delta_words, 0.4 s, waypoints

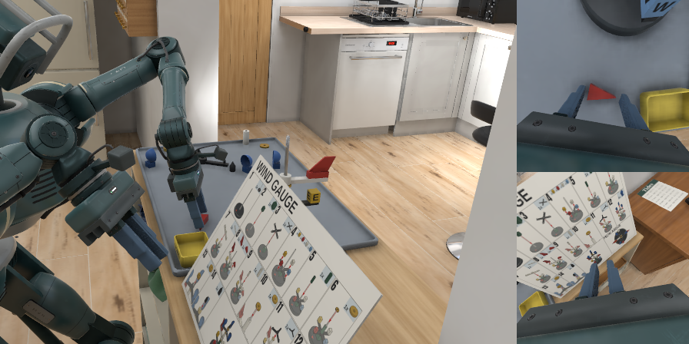R -127 404 594, 66 74 -13, -19 0 -98, 16. L -111 587 1037, 26 97 -1, -1 0 -100, 62. Base. Camera 1450, 2 41 91, 100 -4 0

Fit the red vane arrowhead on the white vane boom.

R right 0 L down 12 tipaway 0 close 42
